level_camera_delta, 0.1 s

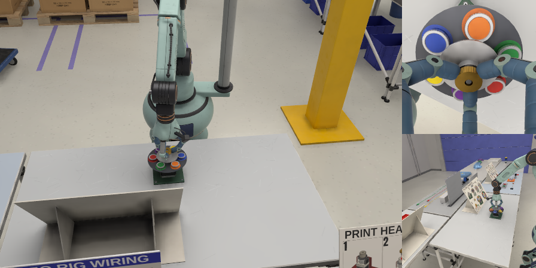R -99 892 1044, 0 100 0, -95 0 -32, 23, tips 0 -20 131, 18 8 131, -16 11 131. Base. Camera 990, 1 61 79, 100 -2 0

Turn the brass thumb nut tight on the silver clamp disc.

R500499499500529500485t500511493i483495489m513488489 B500500500
